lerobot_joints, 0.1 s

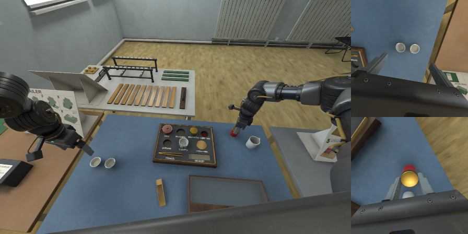R joints 90 47 -122 84 -58 3 -105, 528 -430 60, 0 0 -100, 80 -60 0, 44. L joints 121 53 -131 131 -67 4 144, 399 360 224, 0 0 -100, 31 95 0, 110. Torso joints 801. Base. Camera 126 -8 694, 65 -7 -76, -11 -99 0
{"right_j1.pos": 89.5, "right_j2.pos": 46.8, "right_j3.pos": -122.2, "right_j4.pos": 83.8, "right_j5.pos": -57.6, "right_j6.pos": 2.8, "right_j7.pos": -105.0, "right_grip.pos": 40, "left_j1.pos": 121.4, "left_j2.pos": 53.2, "left_j3.pos": -131.1, "left_j4.pos": 130.7, "left_j5.pos": -66.7, "left_j6.pos": 4.2, "left_j7.pos": 143.6, "left_grip.pos": 100, "t1.pos": 801.4, "forward.pos": 0.0, "left.pos": 0.0, "turn_left.pos": 0.0}

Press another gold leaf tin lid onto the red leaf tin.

{"right_j1.pos": 88.3, "right_j2.pos": 46.3, "right_j3.pos": -122.3, "right_j4.pos": 82.5, "right_j5.pos": -56.6, "right_j6.pos": 2.8, "right_j7.pos": -105.6, "right_grip.pos": 32, "left_j1.pos": 121.3, "left_j2.pos": 52.8, "left_j3.pos": -131.0, "left_j4.pos": 130.4, "left_j5.pos": -66.7, "left_j6.pos": 4.4, "left_j7.pos": 143.7, "left_grip.pos": 100, "t1.pos": 801.0, "forward.pos": 0.2, "left.pos": 0.0, "turn_left.pos": 0.0}
